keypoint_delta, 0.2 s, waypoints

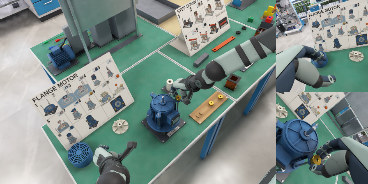R 107 711 549, 0 100 0, -64 0 77, 25, tips 14 21 105, 20 58 105, 5 58 106, -9 36 47. L -154 672 292, 21 86 47, 91 0 -41, 38, tips 13 -14 104, 20 -65 106, 5 -65 106, -8 -34 56. Base. Camera 902, -7 77 64, 100 10 0

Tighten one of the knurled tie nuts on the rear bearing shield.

R500501500517499517483499485t499499499i500500500m500501500r500499504 L499500500497501502505501499t500500500i500500500m500500500r500500500 B500500500
